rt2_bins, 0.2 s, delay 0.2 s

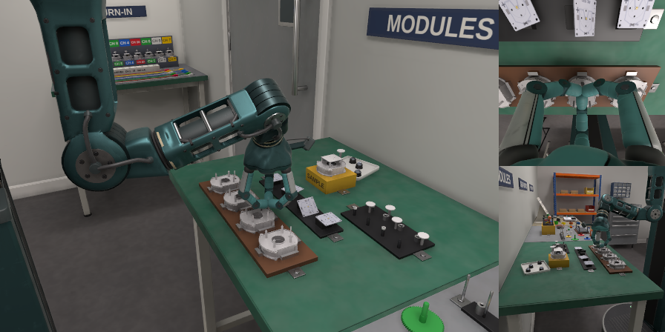R 349 -28 44, 1 0 -100, -65 -76 -1, 0, tips 0 -9 138, 7 4 137, -8 4 138. Base. Camera -45 -535 429, 52 75 -42, 82 -58 -2

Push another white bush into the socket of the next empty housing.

0 128 128 124 128 128 128 255 128 128 128 128 128 128 128 128 128 128 128 128
